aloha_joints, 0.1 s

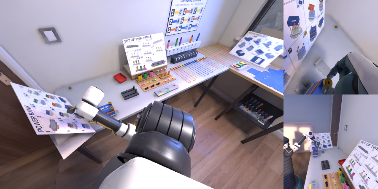R joints 8 13 123 -4 -95 25, 433 -316 104, 0 -1 -100, 91 -41 1, 7, tips 16 31 125, 16 61 125, 6 45 62, -10 43 56, -22 42 51. Torso joints 348. Base. Head -69 47. Camera 36 -78 647, 22 -63 -74, -93 -36 3
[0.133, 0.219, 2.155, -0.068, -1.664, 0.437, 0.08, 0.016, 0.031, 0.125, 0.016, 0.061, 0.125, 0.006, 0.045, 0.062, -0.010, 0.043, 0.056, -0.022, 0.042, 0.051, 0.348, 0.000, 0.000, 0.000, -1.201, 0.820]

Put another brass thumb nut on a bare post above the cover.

[0.131, 0.220, 2.155, -0.068, -1.661, 0.437, 0.00, 0.017, 0.030, 0.124, 0.017, 0.062, 0.125, 0.006, 0.045, 0.064, -0.010, 0.043, 0.057, -0.022, 0.041, 0.053, 0.348, 0.000, 0.000, 0.000, -1.201, 0.820]
